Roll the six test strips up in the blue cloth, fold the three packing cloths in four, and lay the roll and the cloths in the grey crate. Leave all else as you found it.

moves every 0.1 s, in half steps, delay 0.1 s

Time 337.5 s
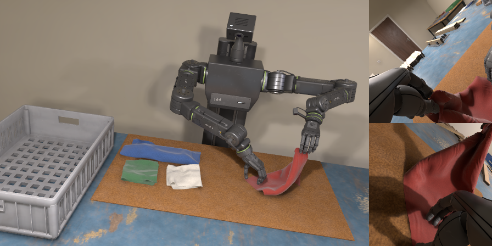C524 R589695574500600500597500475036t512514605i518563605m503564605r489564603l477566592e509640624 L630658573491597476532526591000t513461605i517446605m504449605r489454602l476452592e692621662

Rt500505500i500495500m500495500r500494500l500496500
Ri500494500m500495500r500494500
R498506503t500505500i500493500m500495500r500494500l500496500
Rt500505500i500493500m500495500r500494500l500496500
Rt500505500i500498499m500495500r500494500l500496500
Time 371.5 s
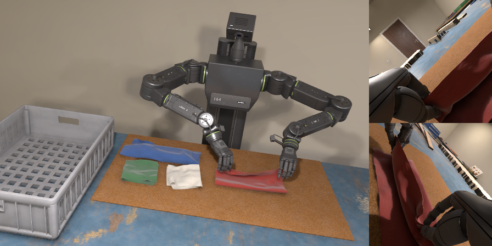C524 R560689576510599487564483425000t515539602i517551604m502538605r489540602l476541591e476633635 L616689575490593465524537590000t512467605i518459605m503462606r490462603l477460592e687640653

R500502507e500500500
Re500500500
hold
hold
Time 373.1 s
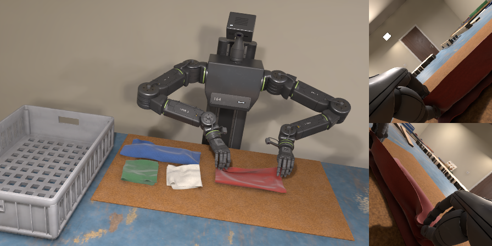C524 R559691583514595472544468416000t515539602i517551604m502538605r489540602l476541591e472645639 L617692582491586450515551585000t512467605i518459605m503462606r490462603l477460592e689645658

R498500506
L500500503
hold
hold
hold
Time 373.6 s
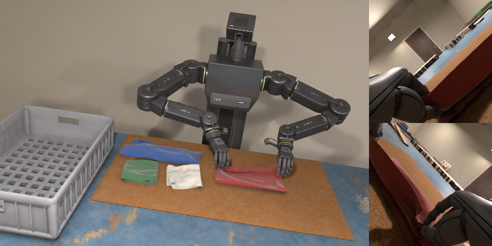C524 R559691584514594469541466415000t515539602i517551604m502538605r489540602l476541591e471647640 L617692583491585448514553584000t512467605i518459605m503462605r490462603l477460592e689646658

hold
R499500502502500501500 L499498502501500498500
Rt499508496i500494498m501498498r499503500l499504501 L498498503504500498500t503482492i498508496m500501498r499496500l498497501
R498500503505500503500t498493501i501504501m500510501r499512501l498513502 L499498504507500497500t501500498i500492501m500488501r499484501l497489502e500488493
R497500505508498503500t497478502i501512501m500521501r500521501l500523501 L498498506510500500500t501517500i500479501m500474502r498473502l499475500
R497500508509498504500t497474502i500514501m499525500r500519500l501521499 L501496506513500499500t501522500i500477500m500476500r500479500l501476499
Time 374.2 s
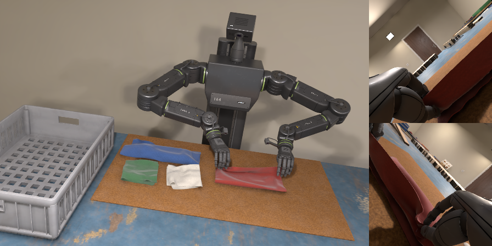C524 R559692584514594470541467415000t515538602i517552604m502540605r489544603l475546593e472647639 L617692583491586450514551585000t511466604i517457605m503458606r489457603l475456593e689645658

R497500508511498505500t498479501i500511500m501518499r501511499l502513499 L500496507517500497500t500520500i500481499r502489499l502486499
R497498508513498506500t500491500i500505500m502510499r501508499l501506499 L500496507520500497500t500510500i500491499m500493498r502494498l502493499
R495498507514496508500 L499496509521500495500i500497500
R495500507514496508500 L499496509520500497500t500501500
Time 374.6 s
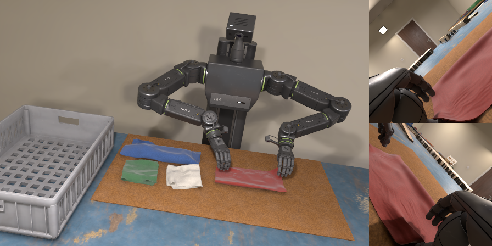C524 R559692586511597476543474413039t512513604i518566605m503565605r489563602l477566592e472644639 L617692584493590457514543589041t512487604i518434605m503435605r490436603l476434593e689643657

R495500507514496508500r500501500 L500496510520500497500
R497500508513498506500 L501496508520500497500
R498498506513498506500m499499500 L500496507517500497500
R498500506511498505500 L498496506515500496500
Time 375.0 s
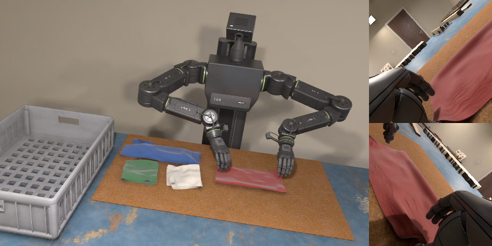C524 R558692587507599485546483413040t513513604i518566605m504566605r490566602l477568592e473641637 L617692586494595469515532594042t512488604i518433606m503433605r490433602l477432592e689641656

R498500506509498504500 L498496506514502498500
R497500505509498504500 L498496506513500499500
L501498506511500498500
R498498503507500505500 L499498504508500499500
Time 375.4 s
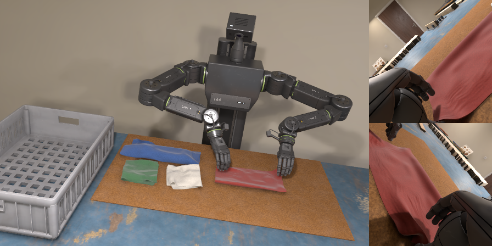C524 R558692588505600491547490412040t513513604i518566605m503565605r490566602l477568592e474639636 L617692587496597477516523596042t512488604i518433606m503433605r490433602l477432592e689640655

R498500503505500503500 L499498504507500497500
L499498504506500499500
R498500503503498502500
L499498502503500500500
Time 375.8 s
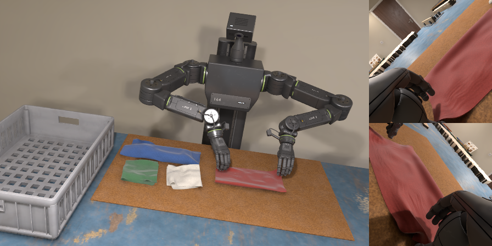C524 R558693588503600495547494412040t513513604i518566605m503565605r490566602l477568592e474638636 L617692587497598482516519597042t512488604i518433606m503433605r490433602l477432592e688639654

L499498502
hold
hold
R500500503t500505500i500495500m500495500r500495500l500496500 L499500502t500495500i500505499m500505500r500505500l500503500
hold
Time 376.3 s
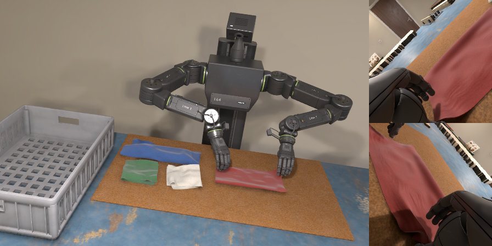C524 R557693588502600496548495412040t513513604i518566605m503565605r490566602l477568592e475638636 L618692587497598483516517597042t512488604i518433606m503433605r490433602l477432592e688639654

R500502503i500495500m500495500r500495500l500496500 L497502500t500495500i500505500r500505500l500503500
R502502501t500504500i500495500m500495500r500495500l500496500 Lt500496500i500504500m500504500r500505500l500503500
R502504501i500495500m500495500r500495500l500496500 L496500499t500496500i500504500m500504500r500505500l500503500
Rt500504500i500495500m500495500r500495500l500495500 Lt500496500i500504500m500504500r500505500l500503500
